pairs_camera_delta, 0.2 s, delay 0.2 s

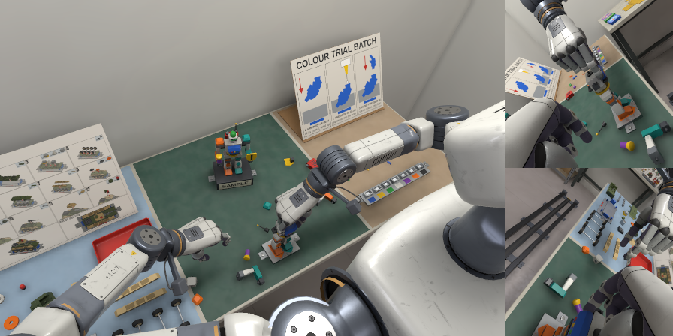R 99 159 907, -7 60 80, -87 36 -35, 22, tips 16 21 124, 16 70 126, 7 45 63, -10 43 56, -22 42 51. L -93 205 859, 16 48 86, -80 57 -17, 27, tips 15 -18 124, 15 -76 125, 7 -44 74, -10 -40 66, -21 -39 59. Base. Camera 960, 5 -61 -79

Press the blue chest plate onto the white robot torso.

R: position x=+0 y=+2 z=+3 grip=-15 thumb thumb_x=+2 thumb_y=+20 thumb_z=-5 index index_x=+2 index_y=-20 index_z=-6 middle middle_x=+0 middle_y=+0 middle_z=+0 ring ring_x=+0 ring_y=+0 ring_z=+0 little little_x=+1 little_y=-1 little_z=+1 | L: position x=+0 y=+0 z=+0 rotation rx=-0.1 ry=+0.0 rz=+0.1 thumb thumb_x=+0 thumb_y=+0 thumb_z=+0 index index_x=+0 index_y=-1 index_z=+0 middle middle_x=+0 middle_y=+0 middle_z=-1 little little_x=+0 little_y=+0 little_z=+0 | base forward=+0 left=+0 turn_left=+0.0
